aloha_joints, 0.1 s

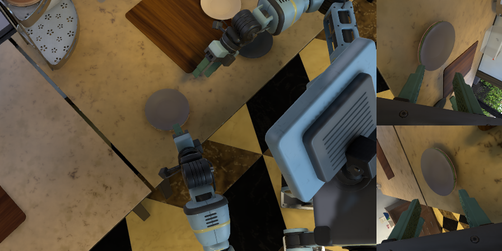R joints -36 86 77 124 -83 47 -96, 504 -369 899, 62 43 -66, -54 -38 -75, 60. L joints 109 7 -67 87 -112 59 -84, 575 -162 893, 27 -73 -63, 25 -58 78, 45. Torso joints 274. Camera 518 232 2097, 2 -33 -94, -100 -1 -2
[1.903, 0.115, -1.161, 1.513, -1.950, 1.023, -1.463, 0.41, -0.635, 1.509, 1.349, 2.156, -1.451, 0.818, -1.680, 0.54, 0.274]

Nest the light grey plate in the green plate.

[1.903, 0.114, -1.161, 1.513, -1.950, 1.023, -1.463, 0.41, -0.613, 1.502, 1.364, 2.158, -1.431, 0.851, -1.680, 0.54, 0.274]
